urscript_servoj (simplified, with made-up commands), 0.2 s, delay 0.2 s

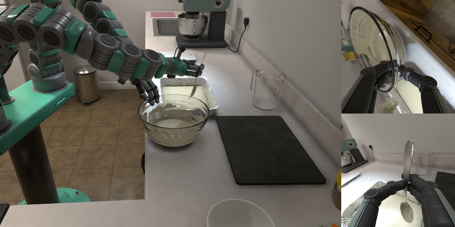R joints -18 14 13 19 77 14 -17, 840 78 197, 56 79 -25, 78 -61 -14, 0, tips 0 8 134, 12 15 148, -12 15 148. L joints -20 8 -1 26 22 4 -33, 702 -59 96, 60 -29 -74, -59 47 -66, 0, tips 0 8 144, 12 -9 146, -12 -9 147. Camera 996 -954 597, -21 84 -51, 97 25 2
right: servoj([-0.3098, 0.2364, 0.2236, 0.3311, 1.3471, 0.2463, -0.2952])
right: rq_move(255)
right: set_thumb([0.000, 0.008, 0.134])
right: set_index([0.012, 0.015, 0.148])
right: set_middle([-0.012, 0.015, 0.148])
left: servoj([-0.3566, 0.1315, -0.0186, 0.4514, 0.3786, 0.0755, -0.5781])
left: rq_move(254)
left: set_thumb([0.000, 0.008, 0.144])
left: set_index([0.012, -0.009, 0.146])
left: set_middle([-0.012, -0.009, 0.147])

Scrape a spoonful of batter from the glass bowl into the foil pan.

right: set_thumb([0.000, 0.012, 0.132])
right: set_index([0.012, 0.002, 0.143])
right: set_middle([-0.012, 0.001, 0.141])
left: servoj([-0.3591, 0.1299, -0.0137, 0.4543, 0.3774, 0.0704, -0.5813])
left: rq_move(255)
left: set_thumb([0.000, -0.007, 0.138])
left: set_index([0.012, 0.017, 0.131])
left: set_middle([-0.012, 0.017, 0.130])
